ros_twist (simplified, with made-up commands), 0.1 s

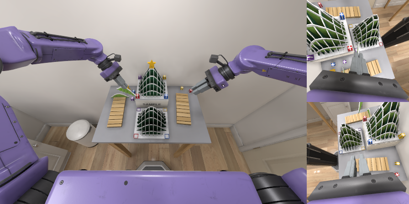R 458 -201 1131, 0 64 -77, 100 0 0, 13. L 520 161 1094, -23 -51 -83, -92 40 0, 1. Base. Head 0 54. Camera 123 0 1502, 58 0 -81, 1 -100 0

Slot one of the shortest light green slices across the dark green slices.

right_twist: {linear: {x: 0.000, y: 0.000, z: 0.000}, angular: {x: 0.00, y: 0.00, z: 0.00}}
right_gripper: {position: 0.013}
left_twist: {linear: {x: -0.078, y: -0.133, z: 0.061}, angular: {x: -0.01, y: 0.00, z: -0.65}}
left_gripper: {position: 0.000}
cmd_vel: {linear: {x: 0.000, y: 0.000}, angular: {z: 0.00}}
head: {pan: 0.00, tilt: 0.00}
